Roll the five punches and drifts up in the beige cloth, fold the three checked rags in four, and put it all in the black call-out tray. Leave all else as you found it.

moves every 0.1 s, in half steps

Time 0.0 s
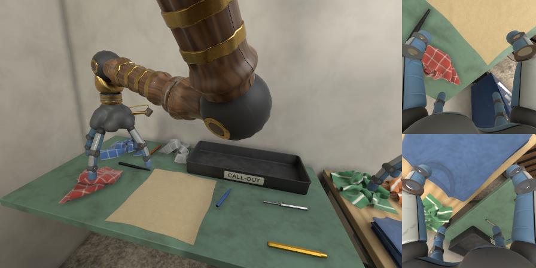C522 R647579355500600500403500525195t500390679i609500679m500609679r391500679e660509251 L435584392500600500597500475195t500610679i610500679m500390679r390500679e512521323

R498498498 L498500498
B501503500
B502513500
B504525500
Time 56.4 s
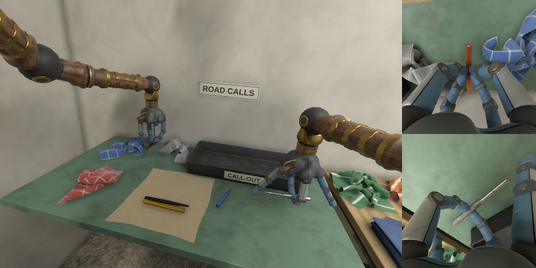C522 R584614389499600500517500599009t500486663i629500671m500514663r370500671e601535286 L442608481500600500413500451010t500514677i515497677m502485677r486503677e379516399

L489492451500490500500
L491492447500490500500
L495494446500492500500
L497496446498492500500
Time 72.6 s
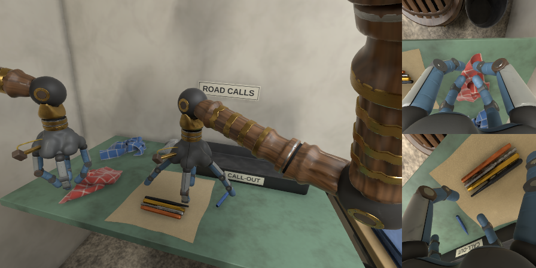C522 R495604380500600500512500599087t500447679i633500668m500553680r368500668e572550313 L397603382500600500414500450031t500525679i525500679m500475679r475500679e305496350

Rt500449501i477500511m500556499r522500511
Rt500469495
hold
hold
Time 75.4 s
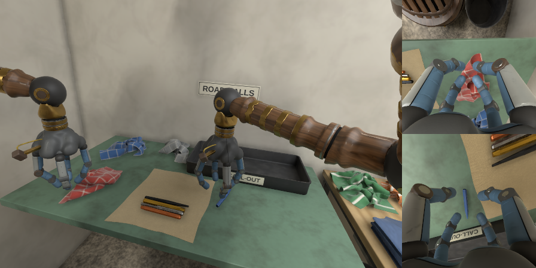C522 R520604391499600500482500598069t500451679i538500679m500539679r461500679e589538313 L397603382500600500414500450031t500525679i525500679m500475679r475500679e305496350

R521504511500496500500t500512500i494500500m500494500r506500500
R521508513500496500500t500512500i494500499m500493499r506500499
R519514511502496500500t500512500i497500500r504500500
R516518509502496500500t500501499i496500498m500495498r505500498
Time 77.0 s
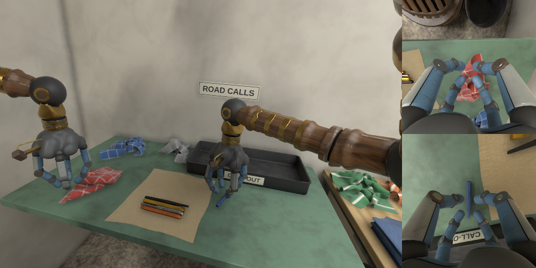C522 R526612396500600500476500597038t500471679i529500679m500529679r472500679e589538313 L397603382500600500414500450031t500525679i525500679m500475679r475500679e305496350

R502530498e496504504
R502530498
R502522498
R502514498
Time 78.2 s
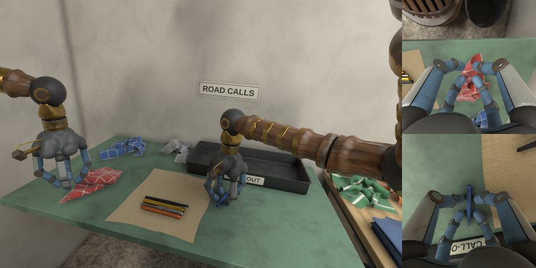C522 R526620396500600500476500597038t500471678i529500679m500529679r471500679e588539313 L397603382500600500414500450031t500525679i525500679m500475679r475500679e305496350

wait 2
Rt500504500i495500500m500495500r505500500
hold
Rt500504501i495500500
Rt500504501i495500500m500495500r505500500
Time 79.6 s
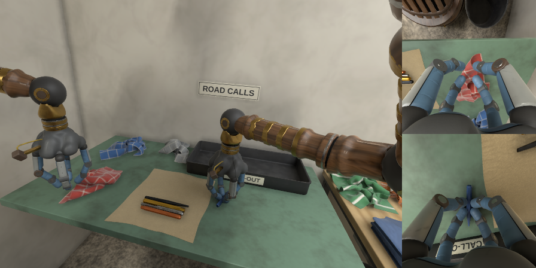C522 R526620396500600500476500597014t500482677i516502677m501516677r484499677e588539313 L397603382500600500414500450031t500525679i525500679m500475679r475500679e305496350

Rt500502499i497497499m498498499r503502499
Ri496498498m498497498r504502498
Rt500501500m498496498r505502498
Rt500502499i495498497m498495497r506502497
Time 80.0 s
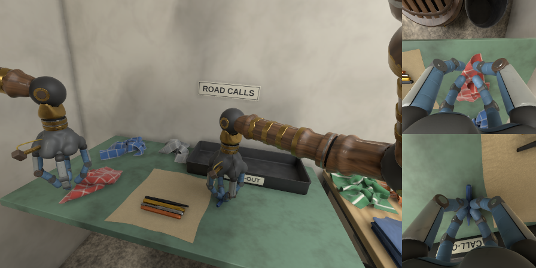C522 R526620396500600500476500597011t500485676i515502677m502515676r485498677e588539313 L397603382500600500414500450031t500525679i525500679m500475679r475500679e305496350

hold
Ri494498497m498494497
Rt500502499i493498496m498493496r507502496
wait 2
R502496498
R502492498
R500486498
R500482496
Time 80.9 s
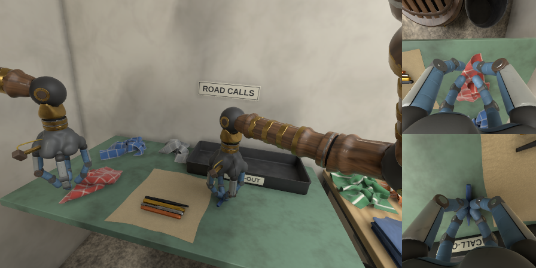C522 R526619396500600500476500597010t500484676i514502676m502514676r485497676e588539313 L397603382500600500414500450031t500525679i525500679m500475679r475500679e305496350

R502480496
R502478498
R502476500
R502474498
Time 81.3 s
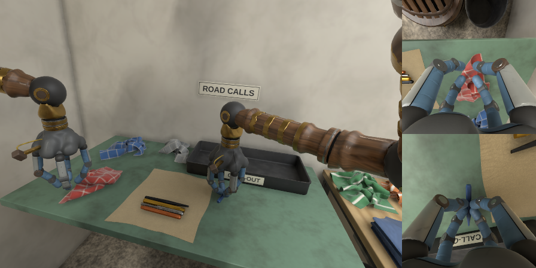C522 R526615396500600500476500597010t500484676i514502676m502514676r485497676e589538313 L397603382500600500414500450031t500525679i525500679m500475679r475500679e305496350

R502470498
R500470498
R500480498
hold
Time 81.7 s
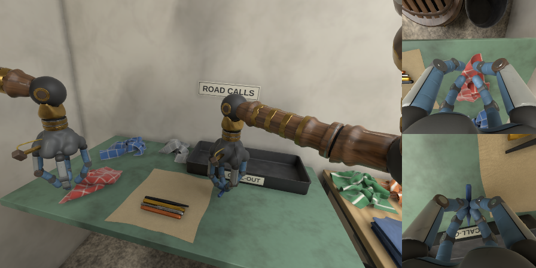C522 R526609396501600500476500597010t500484676i514502676m502514676r485497676e590536314 L397603382500600500414500450031t500525679i525500679m500475679r475500679e305496350

hold
hold
R492498496500504500500
R480496493500512500500
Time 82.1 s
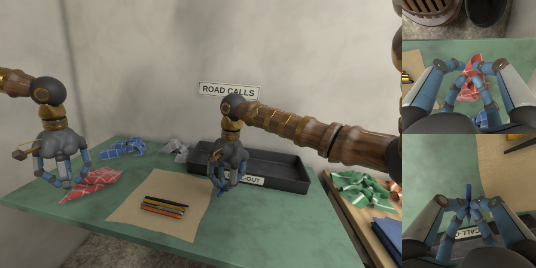C522 R525608395501600500478500598010t500484676i514502676m502514676r485497676e590537314 L397603382500600500414500450031t500525679i525500679m500475679r475500679e305496350

R469494490500520500500
R459492488500524500500e476520505
R455494487502528500500e472522504
R457494488502528500500
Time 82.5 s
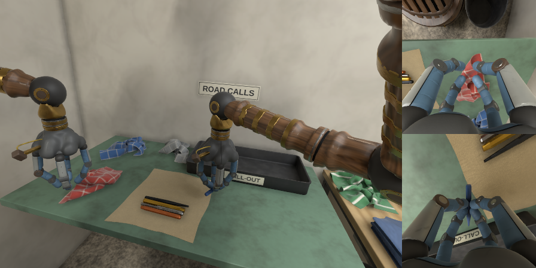C522 R516607393500600500497500600010t500484676i514502676m502514676r485497676e585541314 L397603382500600500414500450031t500525679i525500679m500475679r475500679e305496350

R457494486500528500500
R457494486500530502500
R457496486500530502500
R457498488500530500500
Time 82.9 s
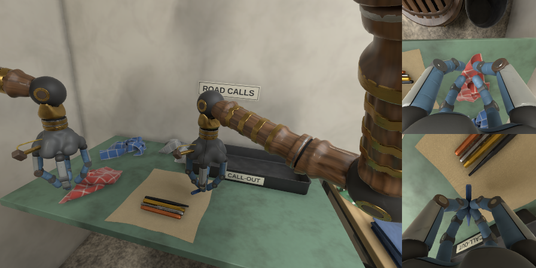C522 R507607391499600500517500599010t500484676i514502676m502514676r485497676e577548314 L397603382500600500414500450031t500525679i525500679m500475679r475500679e305496350

R459498488500530500500
R459498486500528500500e464522502
R459498486502528500500e464520502
R459498486502528500500e460522498
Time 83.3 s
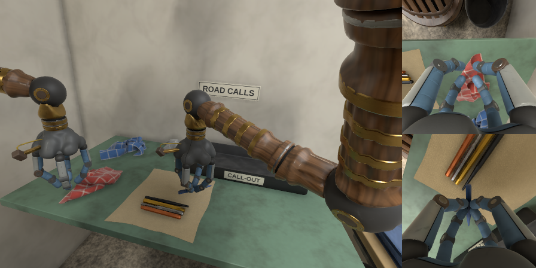C522 R496606388500600500542500591010t500484676i514502676m502514676r485497676e568553314 L397603382500600500414500450031t500525679i525500679m500475679r475500679e305496350

R459500486500528500500e458522498
R457500486500528500500e458520500
R457502486500526500500
R455502485502526500500
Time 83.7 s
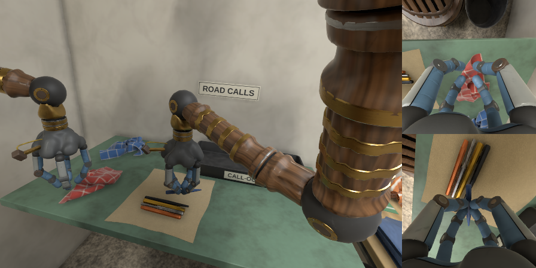C522 R486607386500600500560500580010t500484676i514502676m502514676r485497676e559558313 L397603382500600500414500450031t500525679i525500679m500475679r475500679e305496350

R457504486502526500500
R459504484500528500500
R461506484500528502500
R463506486502528502500e464514494
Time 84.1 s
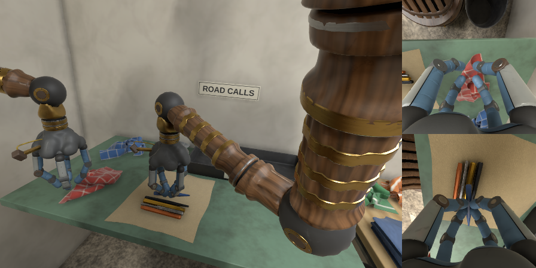C522 R478608383500600500574500567010t500484676i514502676m502514676r485497676e549562310 L397603382500600500414500450031t500525679i525500679m500475679r475500679e305496350

R471506488500530500500
R478508491500528500500
R481516489502518500500
R483526489502508500500
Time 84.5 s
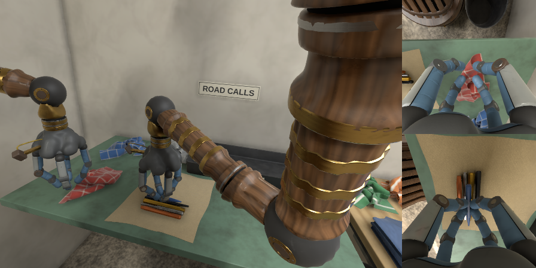C522 R472612381500600500586500551010t500484676i514502676m502514676r485497676e542565308 L397603382500600500414500450031t500525679i525500679m500475679r475500679e305496350

R488526491
R494520496
R500510498
hold
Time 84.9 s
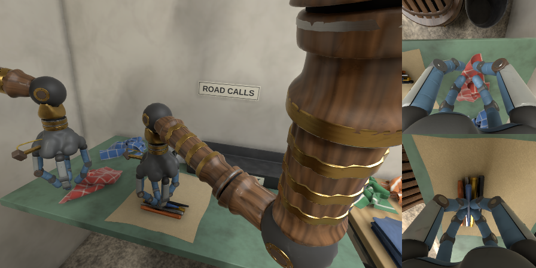C522 R470616380500600500586500551010t500484676i514502676m502514676r485497676e541566306 L397603382500600500414500450031t500525679i525500679m500475679r475500679e305496350

hold
hold
R500500498500502500500
R500502498
R502502498
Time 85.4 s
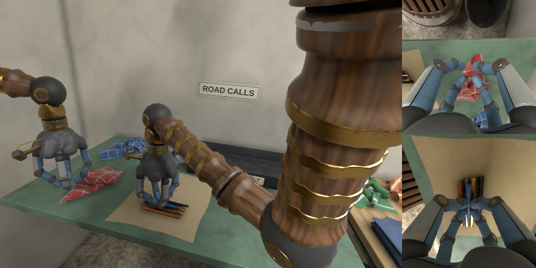C522 R470616381500600500586500551010t500484676i514502676m502514676r485497676e540566306 L397603382500600500414500450031t500525679i525500679m500475679r475500679e305496350

R502500498
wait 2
Rt500501499i495498497m498495497r505503497
Rt500497501i501498500m498501500r499503500
Rt500493502i508498502m498508502r493503502
Rt500491503i510499503m498510503r490503503
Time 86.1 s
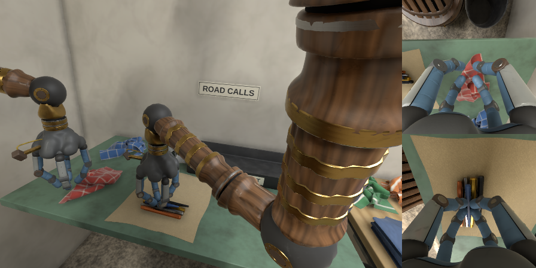C522 R470616381500600500586500550012t500483676i515501676m502515676r484498677e540566306 L397603382500600500414500450031t500525679i525500679m500475679r475500679e305496350

Ri510500503m499510503
Rt500497501i505500501m500505501r495500501
hold
hold
hold
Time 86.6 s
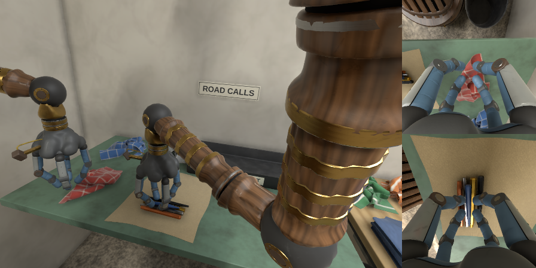C522 R470616381500600500586500550030t500475679i524500679m500525679r475500679e540566306 L397603382500600500414500450031t500525679i525500679m500475679r475500679e305496350

R502488498t500497500i503500500m500503500r497500500 Lt500502500i502500500m500499500r498500500
R502474496e507492516 Lt500503500i503500500m500498500r497500500
R504460492500496500500 L504498498
R509456490500492500500 L506500496
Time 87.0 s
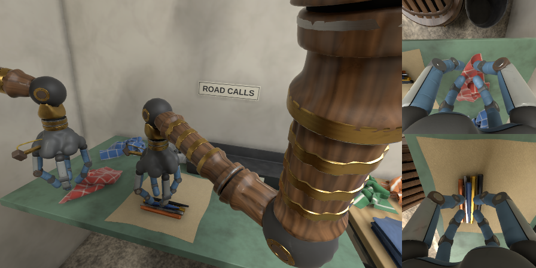C522 R471611380500600500586500552035t500472679i527500679m500527678r473500679e542565307 L397603382500600500414500450034t500528679i527500679m500473679r473500679e305496350

R513470489500482500500 L510500495
R515488487498472500500 L512498493
R519494483498468500500e533488510 L519498491
R525494479500468500500e553478515 L525500489
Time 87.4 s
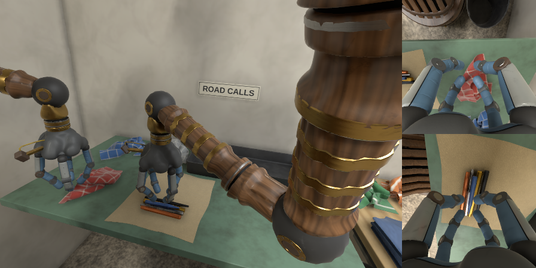C522 R474607378500600500575500567036t500472679i527500679m500527678r472500679e547564309 L400603381500600501414500450035t500528679i528500679m500473679r472500679e306498352

R529494478500468500500e569468524 L531500488
R533494476500468500500e577460528 L535498486
R534496472498468500500e577456526 L537500486
R534496470498468500500e565462516 L537500486
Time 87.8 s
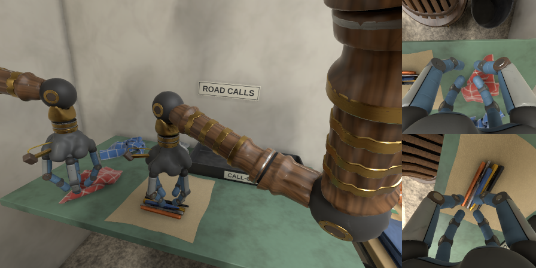C522 R479606373500600501558499581036t500472679i527500679m500527678r472500679e564556313 L406603379500600500414500450036t500528679i528500679m500473679r472500679e310503355

R534496470498468500500e554470503 L539500484
R534496472498468500500e548474499 L539500484
R530496472498468500500e544474498 L539502484
R526496473498468500500e540474500 L537502486
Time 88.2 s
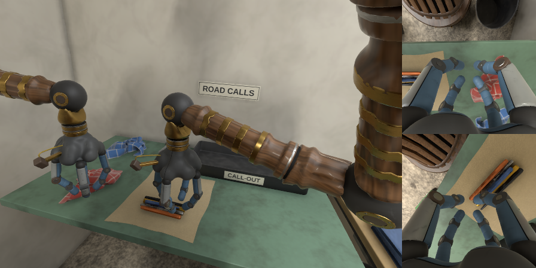C522 R487605366501600500534500594036t500472679i527500679m500527678r472500679e575549313 L415604376500600501414500450036t500528679i528500679m500473679r472500679e316509359

R521498477498470500500e536474504 L535500486
R517500479498470500500e532474508 L533502488
R515500481500468500500 L533504488
R513500481500468500500 L535504486
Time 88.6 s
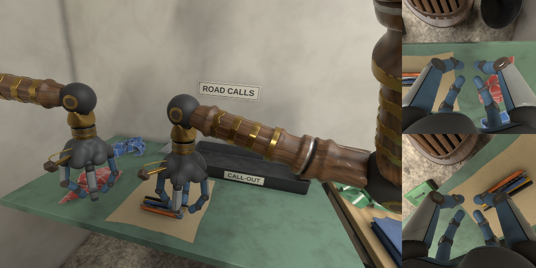C522 R491605362501600500510500600036t500472679i527500679m500527678r472500679e583543314 L423604374500600500414500450036t500528679i528500679m500473679r472500679e321514363

R511504481500468502500 L535506486
R511508481498468502500 L535510488
R511510481498468500500 L535512488500498500500
R509510482500468500500 L533514488
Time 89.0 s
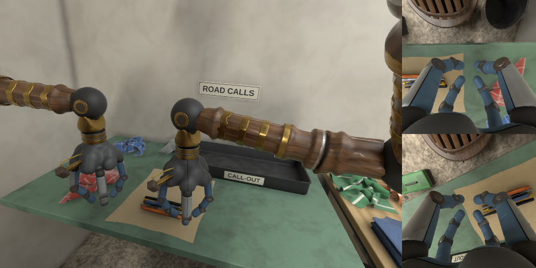C522 R493607358500600500485500599036t500472679i527500679m500527678r472500679e588538316 L430607371500600500414500449036t500528679i528500679m500473679r472500679e328520366

R507512482500468500500 L531514488
R505514484500468500500 L533514488
R505516484500468500500e510490505 L533516488
R503516488500470500500e506494500 L531518490
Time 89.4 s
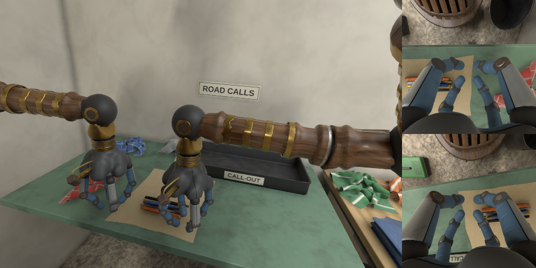C522 R494610356501600500464500593036t500472679i527500679m500527678r472500679e591534318 L436610369500600500414500449036t500528679i528500679m500473679r472500679e335526368

R503512490500476500500 L523514491
R500508492500484500500 L514508493
L506504494
L502500498
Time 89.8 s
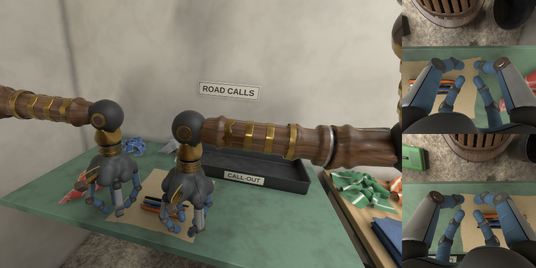C522 R495613354501600500449500586036t500472679i527500679m500527678r472500679e592532319 L441613368500600500414500449036t500528679i528500679m500473679r472500679e338528368

hold
hold
R500504500 L500504498
R500510500 L500508500
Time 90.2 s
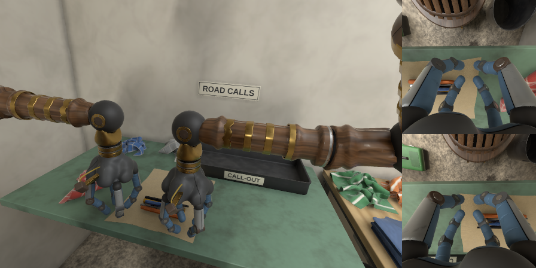C522 R495613354501600500450500586036t500472679i527500679m500527678r472500679e592532319 L441613368500600500414500449036t500528679i528500679m500473679r472500679e338528368

R500514500500498502500 L502514502498500498500
R500518504 L502518502
R500522504 L502522502500500500500
R498520504 L502520502
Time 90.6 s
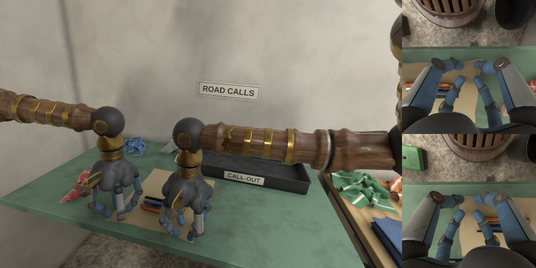C522 R494618355500600500449500586036t500472679i527500679m500527678r472500679e591533318 L441618369500600499414500449036t500528679i528500679m500473679r472500679e339529367

R500516502 L502516502
R500510500 L502510500
R500504500
L500500498
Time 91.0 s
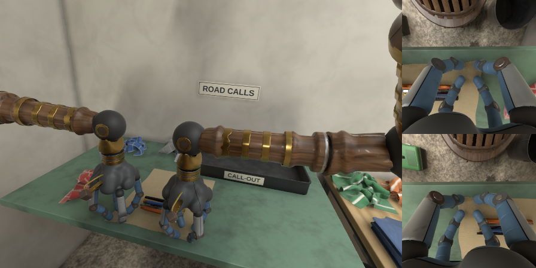C522 R494620356500600500449500586036t500472679i527500679m500527678r472500679e590534318 L442620369500600500414500449036t500528679i528500679m500473679r472500679e339530367

R500500498
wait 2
R500500498 L498500498
R500502498 L500502498
R500504498 L500504498
R500504498 L500504498
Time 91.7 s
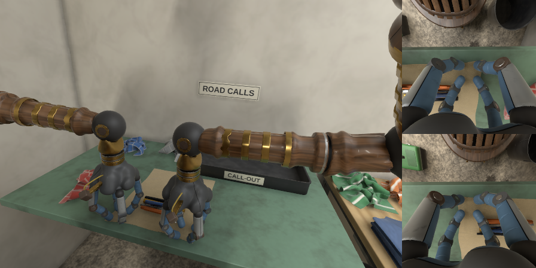C522 R494620356500600500449500586035t500473679i527500679m500527678r473500679e590534318 L442620369500600500414500449035t500528679i527500679m500473679r472500679e339530367

R500506498
R500504498 Lt500500499m500499500
hold
Lm500498500
Rt500499500 Lm501498499
Lt500500501i501500500
Rt500502500i498500500m500498500r502500500 Lt500499501i497500500m500502500r502500500
Rt500504499i494500498m500494498r505500498 Lt500497498i494500497m500505498r506500497
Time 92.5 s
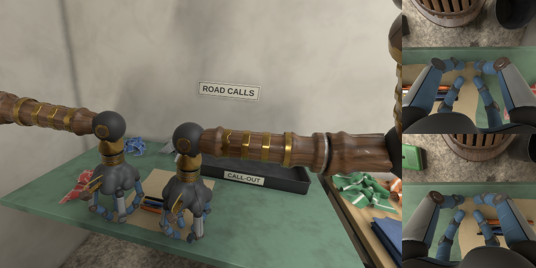C522 R494620356500600500449500586034t500474678i526500678m500527678r474500678e590534318 L442620369500600500414500449035t500527679i526500679m500472678r473500679e339530367

Rt500513494i481500491m500481491r519500491 Lt500488493i480500490m500519491r520500490
Rt500521488i470500482m500470482r530500482 Lt500479488i469500481m500530482r531500482
Rt500521488i471500481m500471481r529500481 Lt500480488i471500481m500529481r529500481
Rt500513493i482500488m500482488r518500488 Lt500488493i482500488m500518488r517500488
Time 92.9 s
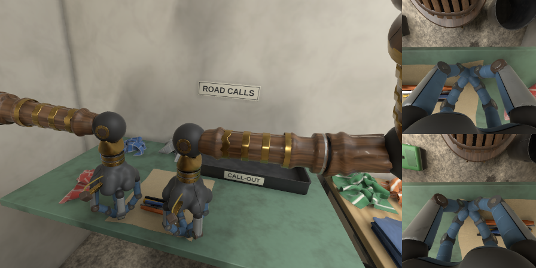C522 R494621356500600500449500586003t500488672i509499670m500510670r491499670e590534318 L442621369500600500414500449004t500513671i508501669m500489670r492501669e339530367

Rt500509495i486501491m500485491r514501491 Lt500512507i515499509m500486508r485499509
Rt500509495i485501491r515501491 Lt500504503i503499503m500498503r497499503
Rt500510494m500484490 Lt500494497i490499494m500511494r510499494
Ri484501490r516501490 Lt500483489i476500483m500525483r524500483
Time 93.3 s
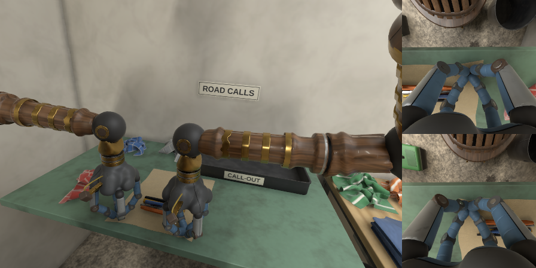C522 R494621355500600500449500586003t500488673i509499671m500510671r491499671e590534318 L441621369500600500414500449006t500514673i509501671m500488672r491501671e339530367

Rm500483489 Lt500485491i479500485m500522485r521500485
Rt500508496i488501493m500487493r512501493 Lt500510506i515499508m500487507r485499508
Rt500503499i495501498m500494498r505501498 Lt500511507m499486508r484500509
Rt500499501i501501501m500500501r499501501 Li515500508
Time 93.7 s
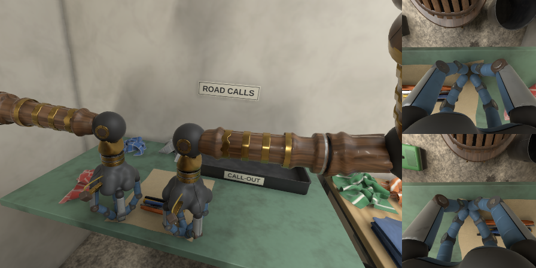C522 R494621355500600500449500586004t500487674i510499672m500511673r490499672e590534318 L442621369500600500414500449021t500521677i519500677m500480677r481501677e339530367

Rt500498502i503501502m500502502r497501502
Rt500497502i504501503m500504502r496501503 Li503500501r496499502
Rt500491504i512501506m500512505r488501506 Lt500503502i502499501m501499501
Lt500503502r496498502
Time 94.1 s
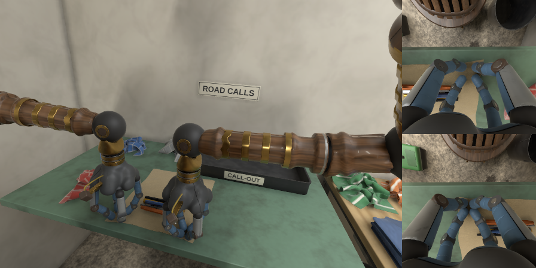C522 R494621356500600500449500586017t500482677i517500677m500518676r483500677e590534318 L442620369500600500414500449025t500522678i522501678m499477679r478501678e339530367

Lt500504502i503499501m501499501
Rt500494502i506500502r494500502
R500500498t500492502i508500501m500505501r492500501 Lt500507502i506499501m501496501r493499502
R500494498t500491502i509500502m500506501r491500502 L500496498t500508502i506499501m501495500r492499501
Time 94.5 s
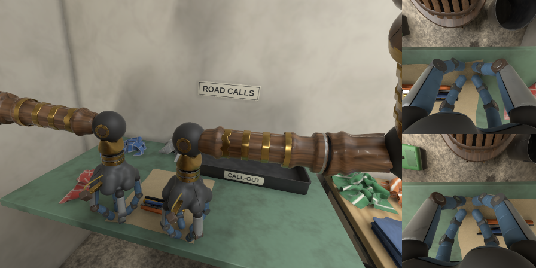C522 R494620356500600500449500586030t500475678i525500679m500524678r476500678e590534318 L442620369500600500414500449029t500524679i526500679m500476679r477500679e339530367

R500486498t500492502i506500501m500503501r491500502 L500488498500502500500t500509502i503500500m501494500r491499501
R500478498500494500500t500497500i501500500m500501500r498500500 L498480498500506500500i500501500m500497500r495500501
R502476498500486500500t500502500r501500500 L498478498500512500500t500499499m499500500r501501500
R502482498500480500500t500503499 L500482498500520500500t500496499i499500500m500501500
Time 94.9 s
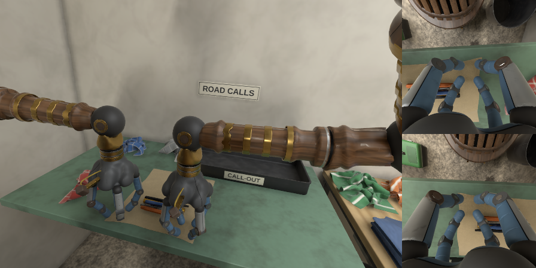C522 R494617355500600500444500583037t500470679i528500679m500527679r471500679e591532320 L441617369500600500412500453040t500531680i528500679m500472679r470499680e339528369

R502490498500474500500i499500500r502500500 L498488500500528500500t500496499r503501499
R504492496500470500500 L496492500500530500500m500501500r502500499
R506492496500470500500t500501500 L494492498500530500500
R506490494500472500500 L494492498500530500500
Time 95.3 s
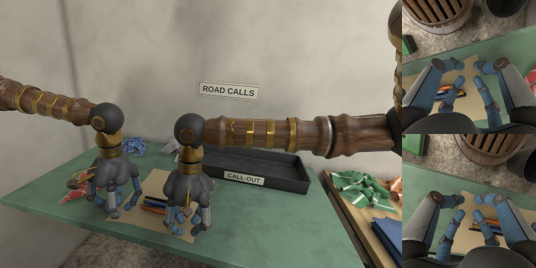C522 R495614355500600500426500567034t500473679i527500679m500526679r473500679e593526325 L440615369500600500403500477034t500527679i527500679m500473679r473500679e339522375

R508490494500472500500 L492490498500528500500
R510492493500470500500 L490490497500528500500
R510492493500470500500 L490492499500530500500
R510490495500472500500 L490492499500530500500
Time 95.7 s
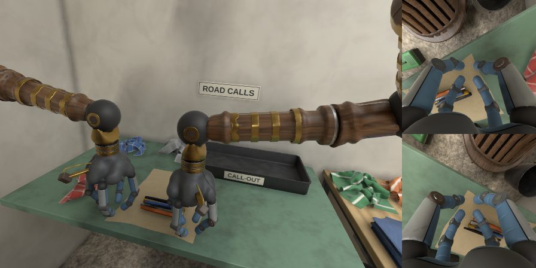C522 R498613354500600500413500549033t500473679i527500679m500526679r473500679e595520329 L438613370500600500400500499034t500527679i527500679m500473679r473500679e339515380

R510490495500472500500 L488490499500530500500
R510490493500470500500 L488488497500530500500
R510490493500472500500 L488490497500528500500
R508492494500480500500 L490492499500520500500
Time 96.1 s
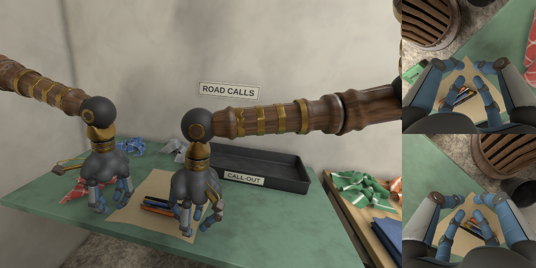C522 R500611353500600500405500530033t500473679i527500679m500526679r473500679e598513333 L435611370500600500402500521034t500527679i527500679m500473679r473500679e339507385

R506494494500486500500 L494494500500514500500
hold
R500500498500498500500
hold
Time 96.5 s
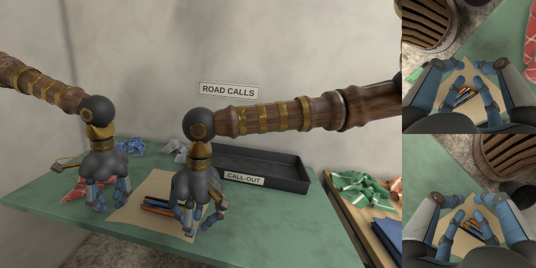C522 R500610353500600500403500525033t500473679i527500679m500526679r473500679e598511334 L435610370500600500403500525034t500527679i527500679m500473679r473500679e339505386

hold
Lt500501500i501500500m500499500r499500501
Lt500514504i517500506m500486504r483500506
Lt500541508i563500506m500458508r438500507
Lt500561505i589500496m500433504r411500495
